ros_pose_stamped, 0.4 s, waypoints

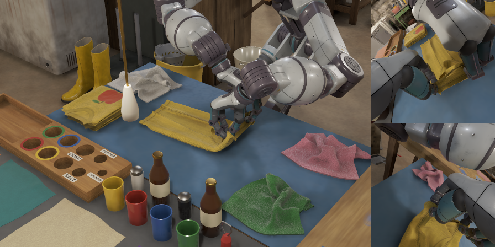R 644 495 883, -2 8 -100, -28 96 8, 0, tips 22 52 151, 31 70 154, 6 69 153. L 756 532 883, -2 4 -100, -28 96 5, 0, tips 22 -51 151, 29 -70 154, 6 -66 153. Base. Camera 1669 1528 1805, -50 -67 -55, -79 62 -3
right_pose: {position: {x: 0.6444, y: 0.4949, z: 0.8827}, orientation: {x: 0.142, y: -0.989, z: -0.042, w: 0.003}}
right_gripper: {position: 0.0000}
right_thumb: {thumb_x: 0.0219, thumb_y: 0.0524, thumb_z: 0.1507}
right_index: {index_x: 0.0309, index_y: 0.0705, index_z: 0.1543}
right_middle: {middle_x: 0.0062, middle_y: 0.0693, middle_z: 0.1535}
left_pose: {position: {x: 0.7563, y: 0.5325, z: 0.8830}, orientation: {x: 0.142, y: -0.990, z: -0.023, w: 0.007}}
left_gripper: {position: 0.0000}
left_thumb: {thumb_x: 0.0222, thumb_y: -0.0510, thumb_z: 0.1515}
left_index: {index_x: 0.0290, index_y: -0.0701, index_z: 0.1542}
left_middle: {middle_x: 0.0064, middle_y: -0.0663, middle_z: 0.1529}
base: {forward: 0.0000, left: 0.0000, turn_left: 0.000}

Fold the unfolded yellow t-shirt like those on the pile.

right_pose: {position: {x: 0.6527, y: 0.4670, z: 0.9165}, orientation: {x: 0.143, y: -0.988, z: -0.065, w: 0.008}}
right_thumb: {thumb_x: 0.0242, thumb_y: 0.0707, thumb_z: 0.1430}
right_index: {index_x: 0.0295, index_y: 0.0535, index_z: 0.1473}
right_middle: {middle_x: 0.0060, middle_y: 0.0638, middle_z: 0.1511}
left_pose: {position: {x: 0.7646, y: 0.5046, z: 0.9168}, orientation: {x: 0.142, y: -0.988, z: -0.051, w: 0.009}}
left_thumb: {thumb_x: 0.0243, thumb_y: -0.0724, thumb_z: 0.1429}
left_index: {index_x: 0.0295, index_y: -0.0518, index_z: 0.1475}
left_middle: {middle_x: 0.0064, middle_y: -0.0608, middle_z: 0.1504}
